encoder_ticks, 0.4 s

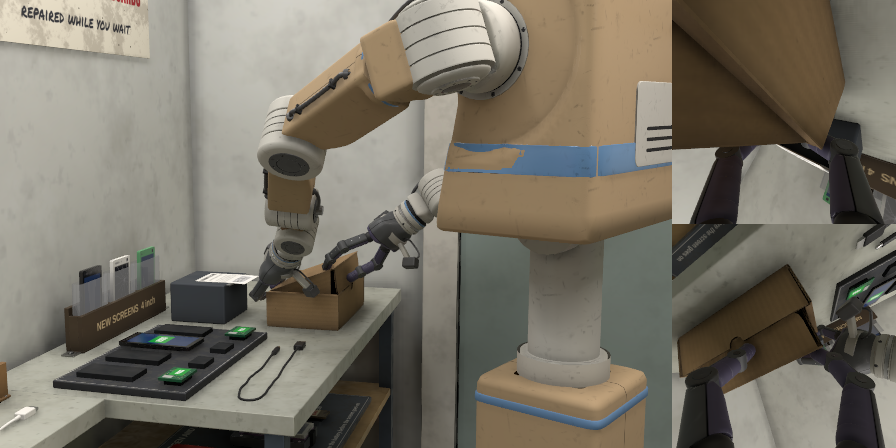R joints 32 28 -61 107 -10 -57 -1, 481 -87 102, 71 32 -62, -5 91 41, 64, tips 0 -42 146, 0 38 146. L joints 71 -5 -123 47 -5 -19 58, 606 -23 59, 70 -41 -59, 12 87 -47, 14, tips 0 16 146, 0 -15 147. Torso joints 613. Base. Camera -476 1052 398, 64 -75 -14, -76 -65 0
2408,2365,1357,3262,1936,1400,2039,64,0,-42,146,0,38,146,2859,1996,643,2579,1992,1832,2712,14,0,16,146,0,-15,147,613,0,0,2048

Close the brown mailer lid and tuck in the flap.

2409,2365,1354,3259,1939,1402,2034,60,0,-38,146,0,38,146,2859,1996,643,2579,1991,1832,2711,14,0,16,146,0,-15,146,613,0,0,2048
